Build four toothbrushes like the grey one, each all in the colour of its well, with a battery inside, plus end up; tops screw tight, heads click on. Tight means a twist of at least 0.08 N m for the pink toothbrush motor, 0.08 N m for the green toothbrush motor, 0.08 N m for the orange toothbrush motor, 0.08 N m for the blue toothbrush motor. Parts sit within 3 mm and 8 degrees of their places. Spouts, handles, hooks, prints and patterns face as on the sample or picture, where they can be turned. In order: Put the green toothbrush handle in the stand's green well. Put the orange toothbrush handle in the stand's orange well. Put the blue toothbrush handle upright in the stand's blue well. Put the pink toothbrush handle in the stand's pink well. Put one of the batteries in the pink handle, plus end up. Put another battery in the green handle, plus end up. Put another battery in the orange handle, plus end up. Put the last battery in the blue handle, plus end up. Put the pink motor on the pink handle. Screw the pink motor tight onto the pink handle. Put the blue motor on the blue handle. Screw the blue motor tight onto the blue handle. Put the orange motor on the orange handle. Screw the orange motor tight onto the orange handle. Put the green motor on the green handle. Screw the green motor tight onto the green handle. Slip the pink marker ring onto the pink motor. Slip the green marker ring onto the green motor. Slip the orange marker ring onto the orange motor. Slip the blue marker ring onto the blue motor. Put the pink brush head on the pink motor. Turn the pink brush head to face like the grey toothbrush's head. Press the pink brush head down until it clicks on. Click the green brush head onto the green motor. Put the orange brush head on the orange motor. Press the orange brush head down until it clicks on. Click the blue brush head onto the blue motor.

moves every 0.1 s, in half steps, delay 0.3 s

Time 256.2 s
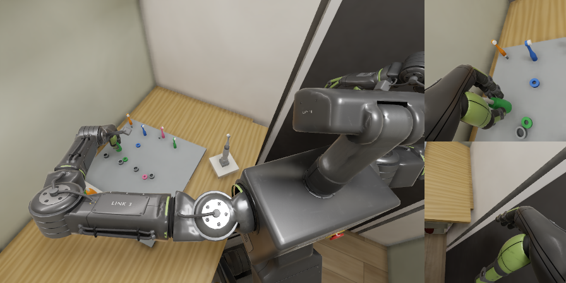C554 R612622384500600500442500582096t515488623i521606624m504606625r487607622l472604602e686604327 L405683377501600501535500406015t515470624i524442625m506439625r490459557l478458551e424612281

L475452415498424500500
L475454413498426500500
L473456413498426500500
L474456411498426500500
L476462411498428500500
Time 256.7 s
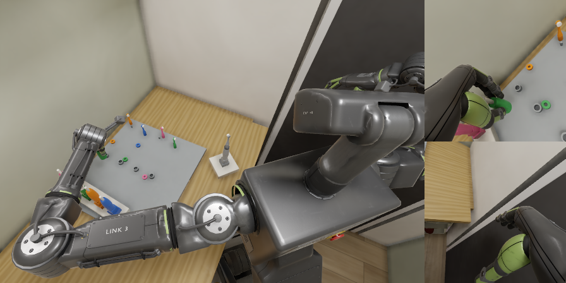C554 R612622383500600500442500582096t515488623i521606624m504606625r487607622l472604602e686604327 L398669356499600501586501449014t515469624i524443625m506439625r490457556l478458551e427615265

L475474413496430499500
L479494426496438497500
L487520451498452498500
L494530475498470500500
L499520492498486500500t500485496i498506498m500509496
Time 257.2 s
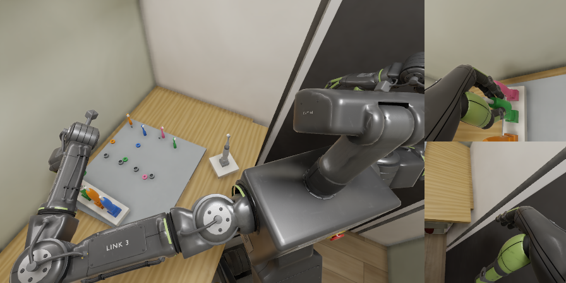C554 R612622383500600500442500582096t515488623i521606624m504606625r487607622l472604602e686604327 L391659333499600500599501513014t515469624i524443625m506439625r490457556l478458551e428616259

Lt500488497i499504499m500508497
hold
Li499504498
hold
hold
